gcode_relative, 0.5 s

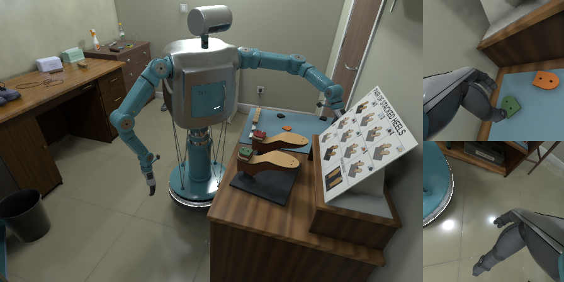R 108 -384 426, -49 -14 -86, 86 4 -50, 96, tips 15 -12 123, 21 106 124, 4 106 125. L 592 527 816, 1 0 -100, -100 -4 -1, 53, tips 15 -13 125, 24 -81 126, 7 -81 126. Base. Camera 1255 -526 1476, -75 37 -55, 44 90 1

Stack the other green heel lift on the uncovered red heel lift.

T2 G91 G1 X2.6 Y-1.2 Z-29.6 A0.0 B0.0 C1.3 S53.7
